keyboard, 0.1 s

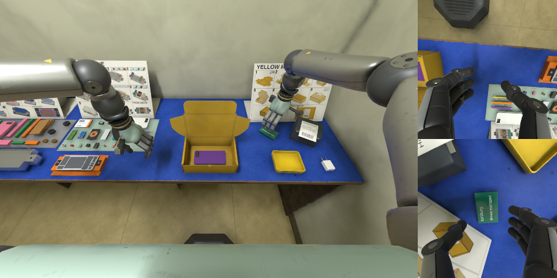R 320 556 538, 0 100 0, -69 -1 -72, 78, tips 0 -48 145, 23 46 146, 0 47 146, -23 47 146. L -273 502 334, -1 100 0, -100 -1 0, 50, tips 0 35 144, 23 -33 146, 0 -33 146, -23 -33 146. Base. Head 0 52. Camera 641, 0 79 61, 100 0 0

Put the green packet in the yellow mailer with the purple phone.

R> f5
